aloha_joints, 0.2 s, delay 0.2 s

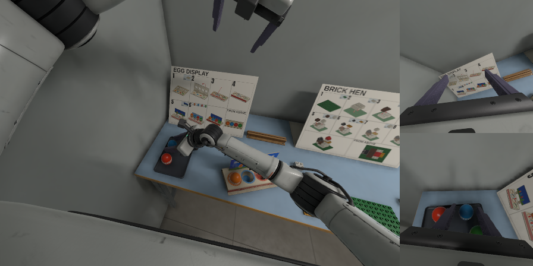R joints 48 4 -72 79 -128 46 -8, 478 208 49, 23 70 -67, 95 -31 0, 64. L joints 112 3 -80 75 -117 99 48, 602 -5 450, 71 12 -70, -18 -92 -34, 112. Torso joints 396. Base. Head 10 50. Camera 146 14 561, 63 11 -77, 18 -98 0
[1.957, 0.053, -1.388, 1.311, -2.046, 1.724, 0.834, 0.88, 0.844, 0.069, -1.251, 1.376, -2.232, 0.804, -0.134, 0.50, 0.396, 0.000, 0.000, 0.000, 0.180, 0.875]

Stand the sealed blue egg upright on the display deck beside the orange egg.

[1.957, 0.054, -1.388, 1.311, -2.046, 1.724, 0.834, 0.88, 0.845, 0.069, -1.251, 1.376, -2.232, 0.804, -0.134, 0.42, 0.396, 0.000, 0.000, 0.000, 0.180, 0.873]
